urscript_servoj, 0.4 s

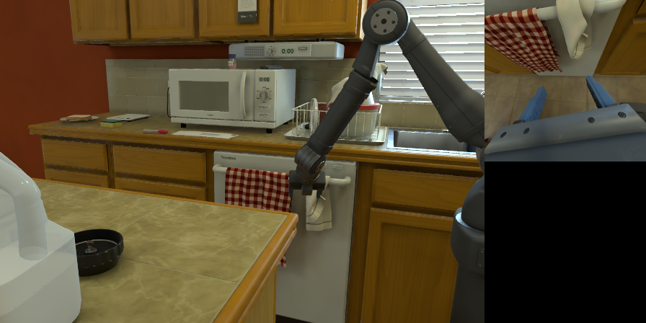R joints 5 48 102 -78 42 -44, 528 -194 804, 19 -68 -71, -96 -26 0, 79. Camera 285 1037 1223, 34 -91 -24, -93 -35 0
servoj([0.0916, 0.8404, 1.7735, -1.3566, 0.7411, -0.7732])
rq_move(72)

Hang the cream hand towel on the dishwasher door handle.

servoj([0.0762, 0.8196, 1.7768, -1.3244, 0.7534, -0.7976])
